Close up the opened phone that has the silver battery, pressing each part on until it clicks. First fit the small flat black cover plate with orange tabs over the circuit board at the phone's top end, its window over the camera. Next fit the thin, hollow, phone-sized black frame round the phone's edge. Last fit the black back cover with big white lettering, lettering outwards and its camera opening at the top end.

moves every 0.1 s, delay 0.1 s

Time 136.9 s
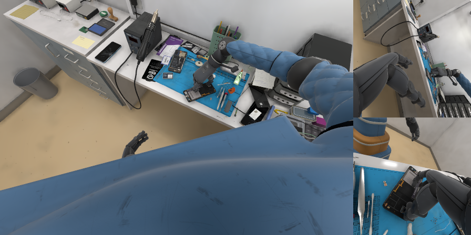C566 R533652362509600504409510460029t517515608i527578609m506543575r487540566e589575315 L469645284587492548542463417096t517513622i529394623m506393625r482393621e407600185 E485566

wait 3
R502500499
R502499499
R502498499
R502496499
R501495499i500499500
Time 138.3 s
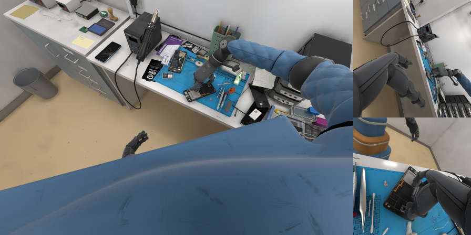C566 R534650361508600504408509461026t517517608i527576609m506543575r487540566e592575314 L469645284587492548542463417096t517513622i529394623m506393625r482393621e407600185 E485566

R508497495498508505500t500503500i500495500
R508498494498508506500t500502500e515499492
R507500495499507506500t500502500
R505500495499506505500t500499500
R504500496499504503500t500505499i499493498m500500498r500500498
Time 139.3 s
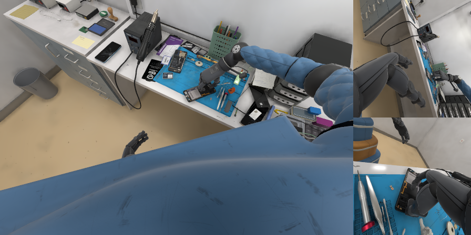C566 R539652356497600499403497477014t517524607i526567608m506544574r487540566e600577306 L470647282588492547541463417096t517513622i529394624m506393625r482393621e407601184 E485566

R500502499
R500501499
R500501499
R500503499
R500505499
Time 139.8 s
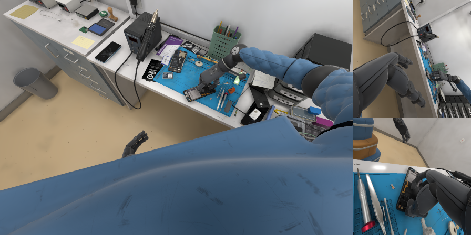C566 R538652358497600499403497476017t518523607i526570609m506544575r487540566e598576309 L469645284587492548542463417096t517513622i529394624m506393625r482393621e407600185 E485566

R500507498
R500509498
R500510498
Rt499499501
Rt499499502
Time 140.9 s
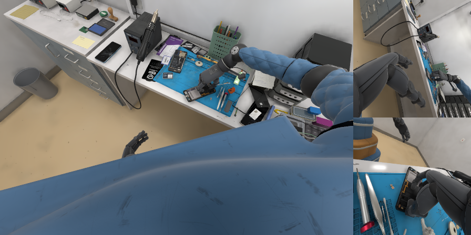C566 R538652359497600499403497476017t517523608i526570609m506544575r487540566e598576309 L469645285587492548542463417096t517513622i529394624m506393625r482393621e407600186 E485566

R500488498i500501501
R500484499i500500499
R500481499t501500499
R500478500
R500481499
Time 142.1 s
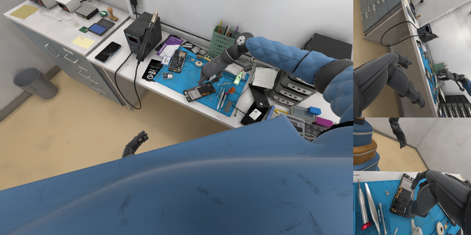C566 R539642356497600499403497477018t517523608i526570609m506544575r487540566e604573306 L470647282588492547541463417096t517513622i529394624m506393625r482393621e407601184 E485566

R494506498501497497500t500493500i501507500
R491510498502494496500
R490513497502492495500
R491514497502492494500e483502509
R493514498502493494500
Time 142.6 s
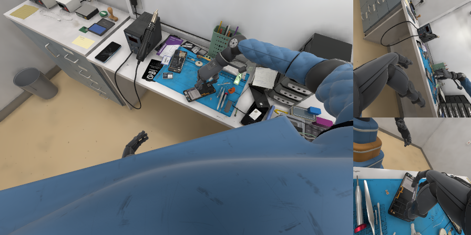C566 R534646357504600501406504467028t517516608i527577609m506544575r487540566e597573312 L469645284587492548542463417096t517513622i529394624m506393625r482393621e407600185 E485566

R496511499502494495500
R498508498501496497500
R501504500
R501503499
R501502499
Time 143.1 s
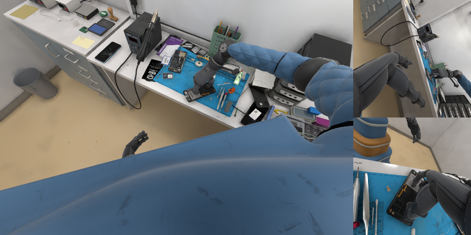C566 R533652358510599504409510460028t517516608i527577609m506544575r487540566e593575313 L469645284587492548542463417096t517513622i529394624m506393625r482393621e407600185 E485566

R501501500
R503501500
R504501500i500501501
R504501500
R504501500
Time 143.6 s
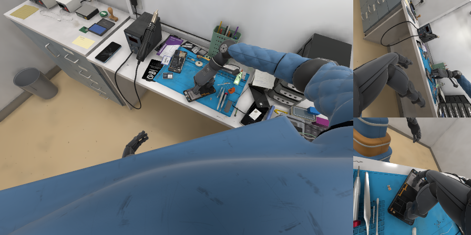C566 R534652358509600504409510460028t517516608i527577608m506544575r487540566e593575313 L469645284587492548542463417096t517513622i529394624m506393625r482393621e407600186 E485566

R505501500
R505501500
hold
hold
Ri500497501
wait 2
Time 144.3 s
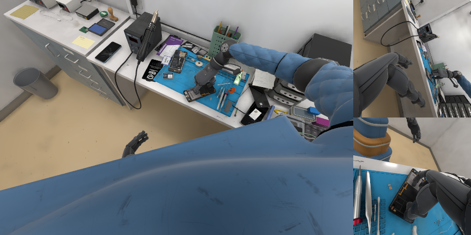C566 R534651358509600504409509460029t517516608i527579609m506544575r487540566e593575313 L469645284587492548542463417096t517513622i529394624m506393625r482393621e407600186 E485566

R503501499i499496500
R503500499
hold
R502499499i500497500
R501497499
R500497499
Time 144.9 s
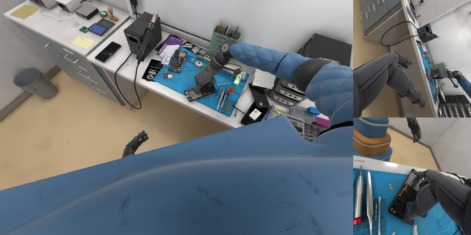C566 R535651358509599504409510460028t517516608i527576609m506544575r487540566e594574313 L469645284587492548542463417096t517513622i529394624m506393625r482393621e407600185 E485566

R499496499
R499496499i500501500
Ri500502500
hold
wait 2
R500493499500502500500
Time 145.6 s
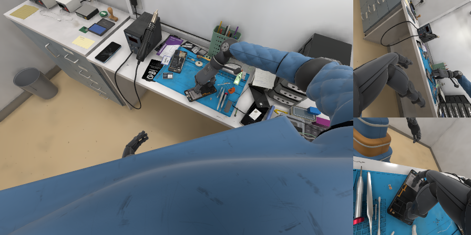C566 R535651358509599504409510460028t517516608i527577609m506544575r487540566e594574313 L469645284587492548542463417096t517513622i529394624m506393625r482393621e407600185 E485566

R500486499500505500500
R502478499501508500500
R503474498501510501500
R506473498501510501500
R509476497500510500500
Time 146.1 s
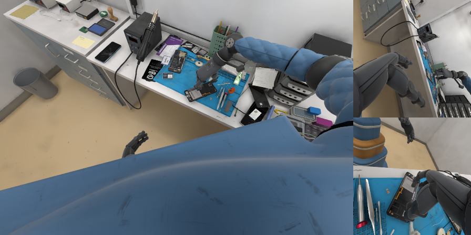C566 R536641358509600504404510472028t517516608i527577609m506544575r487540566e602569311 L469645284587492548542463417096t517513622i529394623m506393625r482393621e407600185 E485566

R508482498500508500500
R506488498500505501500
R503493498
hold
hold
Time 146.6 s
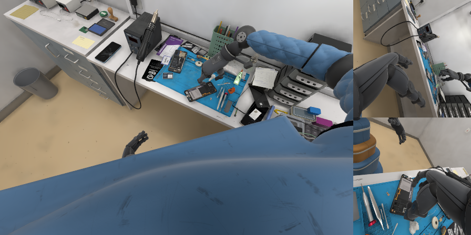C566 R539634357509600503402509482028t517516608i527577609m506544575r487540566e607566309 L469645284587492548542463417096t517513622i529394624m506393625r482393621e407600186 E485566

hold
Rt500499501i500501502m500500501
Rt500495507i500507509m500501512
Rt500486513i501518514m500513533
Rt500476513i502523512m500542546
Rt500477507i502518506m500555538
Rm500550518
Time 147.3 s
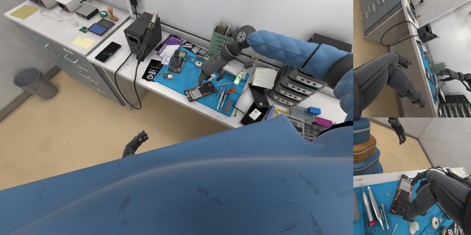C566 R539634357509600503402509482079t517494623i529602624m506577622r487540566e607567309 L469645284587492548542463417096t517513622i529394623m506393625r482393621e407600185 E485566

Rt500493499i500505499m500529503
Rm500513499
hold
hold
hold
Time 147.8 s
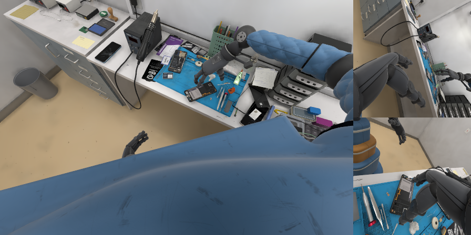C566 R539634357509600503402509482096t517487622i529606623m506607625r487540566e607567309 L469645284587492548542463417096t517513622i529394624m506393625r482393621e407600185 E485566

R500498491500503500500t500510502i500497501m500496500
R501498483500505500500t500516502i499491501m500491500e513494493
R502497474501509500500t500517501i499489501m500488500
R502496467501513500500i499488500m500488500
R505496460500515501500t500504500i499490500m500489500
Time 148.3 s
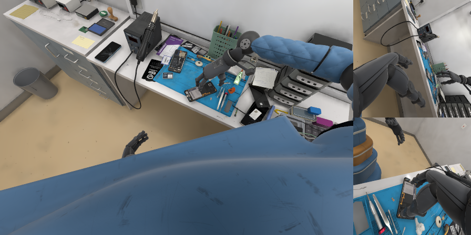C566 R541635344509600503401510496074t517504624i528594625m506595625r487540566e616564300 L470646282588492547541463417096t517513622i529394623m506393625r482393621e407601184 E485566

R511495459500517501500t500501500i500495500m500495500
R524493469500518501500t500501500i500499500m500501500
R536491484501518502500t500501500i500499500m500498500
R543491499501518502500
R545492509500518501500m500497500
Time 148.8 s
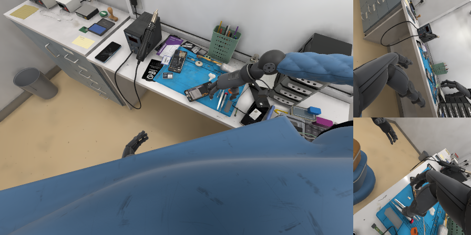C566 R557629335507600501405506532066t517506624i527589625m506589625r487540566e631550288 L469645284587492548542463417096t517513622i529394623m506393625r482393621e407600186 E485566

R544493514500518501500
R544494516500518501500
R544495515501518501500
R543497513501517500500
R538501508500515500500
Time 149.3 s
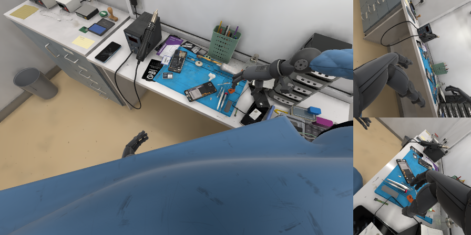C566 R578627343505600500419505559066t517506624i527588625m506588625r487540566e636538279 L468645284587492548542463417096t517513622i529394624m506393625r482393621e407600186 E485566

R532505502500512500500
R523506498501508500500
R514506497501504500500
R506503497
R502500498
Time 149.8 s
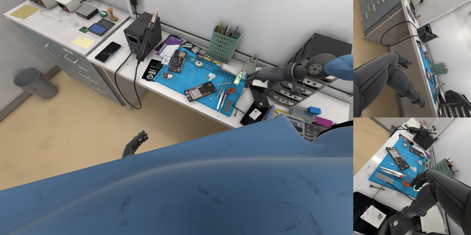C566 R589631343505600499428504569066t517506624i527588625m506588625r487540566e637535277 L468645284587492548542463417096t517513622i529394623m506393625r482393621e407600186 E485566

R500499499
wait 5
R499498499
hold
R499498499
R499498499
hold
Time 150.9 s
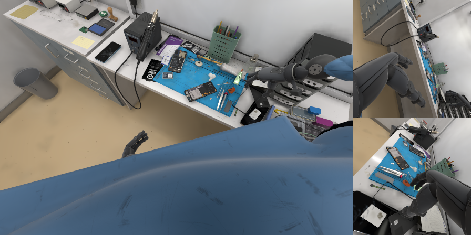C566 R589631343505600500428504569066t517506624i527588625m506588625r487540566e637535277 L468645284587492548542463417096t517513622i529394624m506393625r482393621e407600186 E485566

R499499499
R498505499
R497511499499500500500
R497519499498500499500
R496524499498500499500
R498524499498500499500
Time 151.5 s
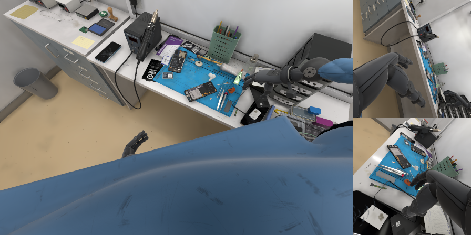C566 R588638343506600497428506569066t517506624i527588625m506588625r487540566e635541280 L468645284587492548542463417096t517513622i529394624m506393625r482393621e407600186 E485566

R500521499498500499500
R500515498
R500509498
R500506499500500499500
R500505499
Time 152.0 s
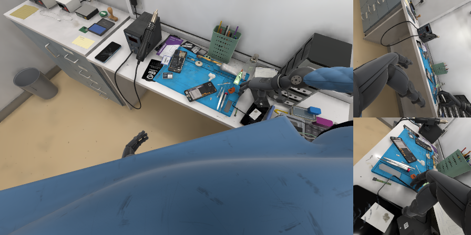C566 R589649340507600495428508569066t517506624i527588625m506588625r487540566e635548279 L469646282588492547541463417096t517513622i529394624m506393625r482393621e407601184 E485566

hold
R500502498499500500500i500499500
hold
hold
Rt500503500
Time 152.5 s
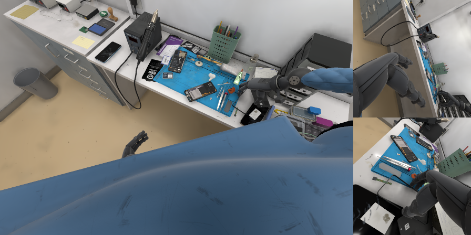C566 R588648343507600494428509569065t516508623i527589625m506589625r487540566e634547282 L469645284587492548542463417096t517513622i529394624m506393625r482393621e407600186 E485566

Rt500506500
hold
Rt500506500
Rt500502500
Rt501505500i500497500m500497500
Rt501507500i500496500m500496500r500500498
Ri500496500r500500497
Ri500496500
Rr500500497
R501501498
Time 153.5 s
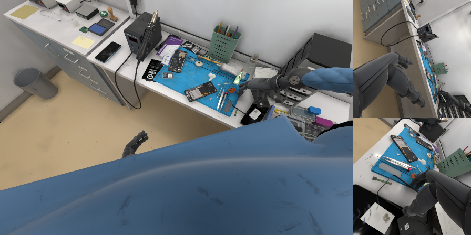C566 R588648343507600494428509569063t517508623i527587624m506588625r487540564e634547282 L469645284587492548542463417096t517513622i529394624m506393625r482393621e407600186 E485566

R501498498
R501495498
R500492498
R499490499t500507500i500497501m500497500r500501499
R499488499t500507500m500496499r500501498
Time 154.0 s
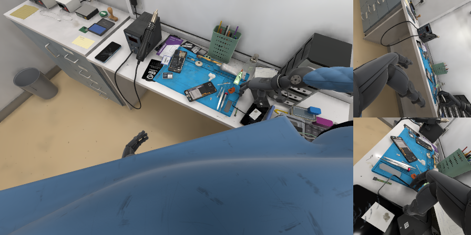C566 R588646343507600494428509569059t517511623i527585624m506587625r487540562e634545281 L468645284587492548542463417096t517513622i529394624m506393625r482393621e407600186 E485566

R499487499t500508500i500497500m500495499
R500486499t501509499r500501498
R500487499t501510499i500496499m500494499r500501498
Rt501512499i500496500r500501498
Rr500501498
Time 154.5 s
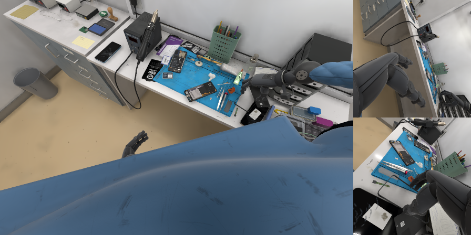C566 R588640343507600494428509569058t517511624i527585625m506587625r487542559e635542280 L468645284587492548542463417096t517513622i529394623m506393625r482393621e407600186 E485566

R499498499
hold
hold
hold
R494495501501501500500
R487491502501502500500
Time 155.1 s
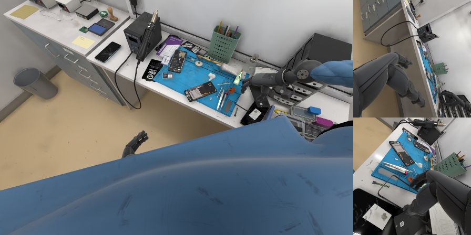C566 R588640343507600494428509569058t516512624i527585625m506588624r486543557e635542280 L468645284587492548542463417096t517513622i529394623m506393625r482393621e407600186 E485566

R478489504501504501500
R470489505501506501500
R461491507501508501500
R455493509501509502500
R453496509502510502500e487523518
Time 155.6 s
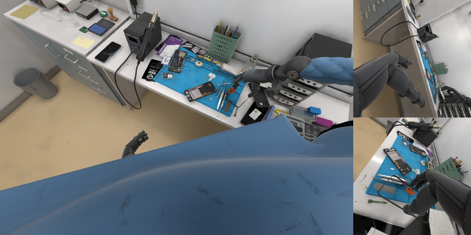C566 R572635346505600495436507576058t516512624i527585625m506588624r486543557e632548284 L468645284587492548542463417096t517513622i529394623m506393625r482393621e407600186 E485566

R452498509502510502500
R451498509502510502500
R452499509502510502500
R453502509502510502500
R456505508502509502500
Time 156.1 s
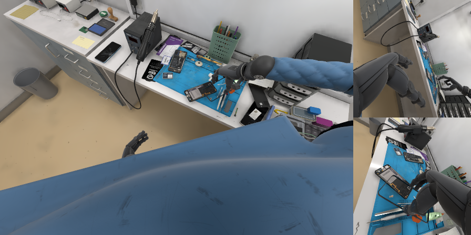C566 R546635352500600498451502587058t516512624i527585625m506588624r486543557e621565295 L468645284587492548542463417096t517513622i529394623m506393625r482393621e407600186 E485566

R465510506502507502500
R474514505501505501500
R483514502
R490511500501501500500
R496505500
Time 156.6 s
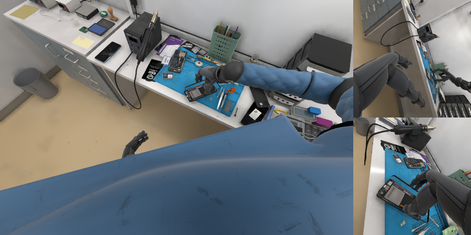C566 R531642355498600499460500592058t516512624i527585625m506588624r486543557e610577299 L469645284587492548542463417096t517513622i529394624m506393625r482393621e407600185 E485566

hold
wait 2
R500499499
hold
R498501500498500498500
R497503502496500497500
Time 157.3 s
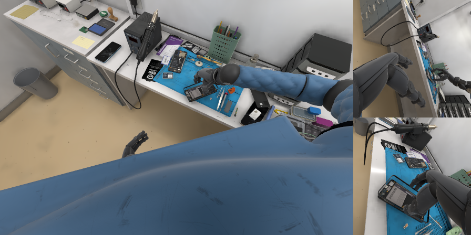C566 R530643355498600500460500592058t516512624i527585625m506588624r486543557e609577299 L469645284587492548542463417096t517513622i529394624m506393625r482393621e407600185 E485566

R497505501496500497500
R499505500497500497500
R499504499
R500504499
R502503498
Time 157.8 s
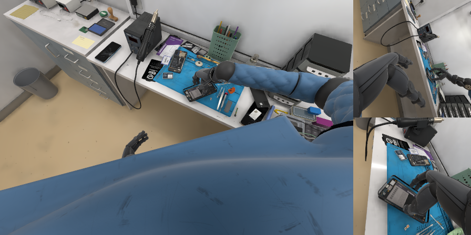C566 R529646356503600494460506592058t516512624i527585625m506588624r486543557e606579301 L469645284587492548542463417096t517513622i529394624m506393625r482393621e407600185 E485566

R503500498
R504498498
R504498498
R503499498501500501500
R502501498502500502500
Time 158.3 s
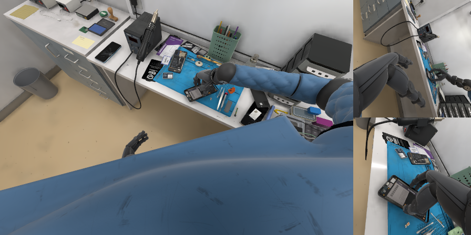C566 R531647355502600495460506592058t517512624i527585625m506588624r486543557e607578300 L469645284587492548542463417096t517513622i529394623m506393625r482393621e407600185 E485566

R502501498502500502500
R501501499502500502500
R501502499503500503500
R501502499
R501501499501500501500
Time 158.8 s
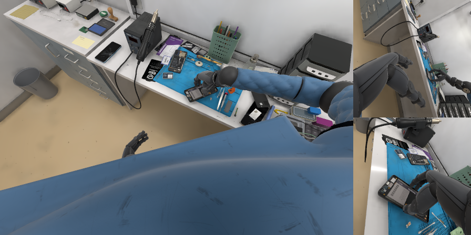C566 R531648355498600499460500592058t517512624i527585625m506588624r486543557e609579298 L469645284587492548542463417096t517513622i529394624m506393625r482393621e407600185 E485566

R500502499
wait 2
R500500499t501510500
Rt501505500i500498500m500495500r500498503
R500499499t500499500i500499500m500497500r500497507
Rt500497500i500501500r500499507
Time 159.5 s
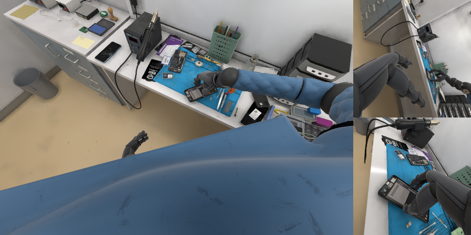C566 R531648355497600499460500592058t517512624i527585625m506588624r487542559e609579298 L469645284587492548542463417096t517513622i529394623m506393625r482393621e407600186 E485566

R500498499t500496500r500500506
R500497499m500497500r500500504
Rm500497500
Rm500497500
Rt500500499m500497500
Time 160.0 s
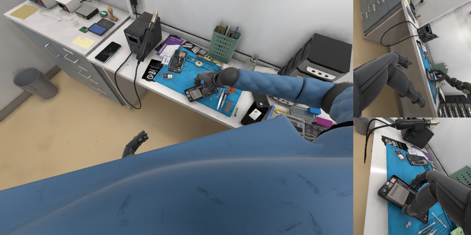C566 R531648355497600499460500592062t517508624i527585625m506586625r487540567e609578297 L469645284587492548542463417096t517513622i529394624m506393625r482393621e407600185 E485566

Rt500501500
Rm500497500
R500500499m500497500
R499501499
R500503499
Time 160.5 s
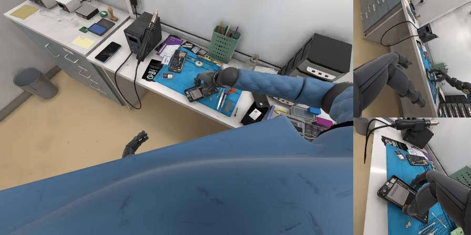C566 R531648355497600499460499592060t517509624i527585625m506585625r487540567e609579297 L469645284587492548542463417096t517513622i529394624m506393625r482393621e407600185 E485566

R500505499
R500507499
R501510498
R501512497
R501514497
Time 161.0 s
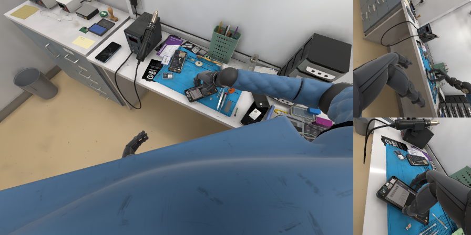C566 R531649357497600500460499592061t516506624i527585625m506583624r487540567e608580298 L469645284587492548542463417096t517513622i529394624m506393625r482393621e407600186 E485566

R502516496m500501501e498503500
R502517496t501504500m500502501
R503517495t502505500m500503501
R504517495t503506501
Rt503507501i500499500
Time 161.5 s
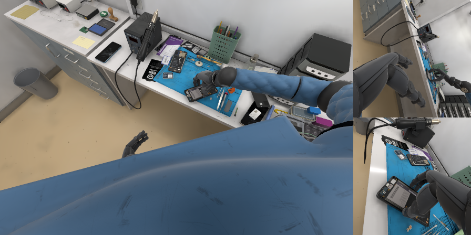C566 R530649357498600498460501591064t515505623i527586625m506585625r487540567e608579300 L469645285587492548542463417096t517513622i529394624m506393625r482393621e407600186 E485566

hold
R504515496t504505501i500501499m500502500
R504511496
R504506496t504506502i500501500m500502500
R503500496
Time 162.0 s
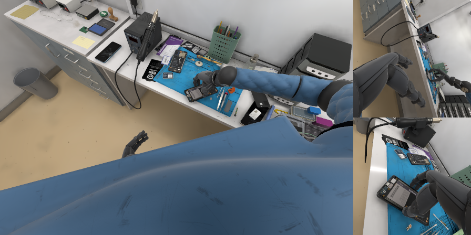C566 R531649357498600497460502591064t516507623i527588624m506588625r487540567e608578300 L469645285587492548542463417096t517513622i529394624m506393625r482393621e407600186 E485566

R502493497
R501488498
R500484499t500499500m500499500
R500480499t498496499
R500478500
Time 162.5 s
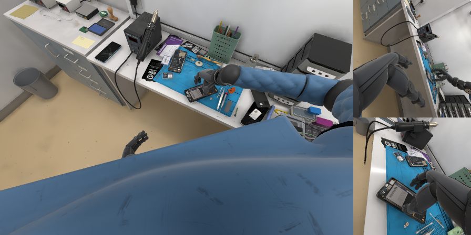C566 R531642355497600499460500592061t518510624i527587625m506588625r487540567e611576299 L469645284587492548542463417096t517513622i529394623m506393625r482393621e407600185 E485566

R500481500t498497499
R499486499
R500492499t500499500
hold
hold
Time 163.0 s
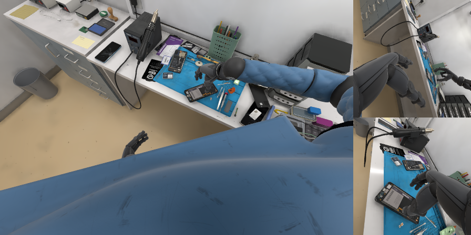C566 R531637356497600499460500592065t517506624i527587625m506588625r487540567e612574299 L469645284587492548542463417096t517513622i529394623m506393625r482393621e407600185 E485566

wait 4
R500500499
hold
hold
hold
Rt500499500i500501500m500499500
Rt500495500i501505501m500487496
Rt500489500i501512501m500466480
Rt500484499i501515499m500460463
